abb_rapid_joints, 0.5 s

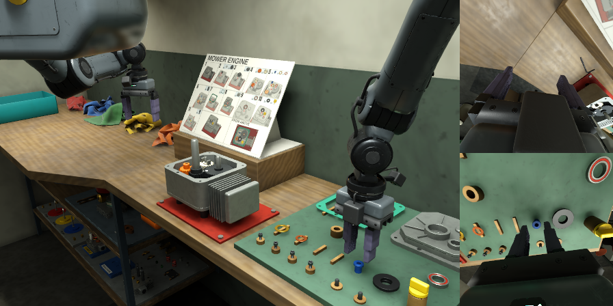R joints 65 88 -125 109 -31 -17 -50, 200 -490 65, 0 1 -100, -48 -88 -1, 32. L joints 40 -7 25 59 -77 -111 61, 590 229 193, 0 0 -100, 0 -100 0, 94. Torso joints 657. Base. Camera -512 -499 521, 88 34 -34, 34 -94 -4
T_ROB_R: MoveAbsJ [65.4,88.1,-125.3,108.9,-31.4,-16.7,-50.1], vmax, fine, tool0;
T_ROB_R: g_MoveTo 31.9;
T_ROB_L: MoveAbsJ [40.2,-6.8,24.8,59.0,-77.3,-111.2,60.8], vmax, fine, tool0;
T_ROB_L: g_MoveTo 94.0;
Set_torso [656.8];
Set_base [0.0,0.0,0.0];

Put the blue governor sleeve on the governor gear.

T_ROB_R: MoveAbsJ [62.8,84.2,-126.3,105.7,-27.8,-16.8,-48.6], vmax, fine, tool0;
Set_base [0.0,-0.1,0.0];
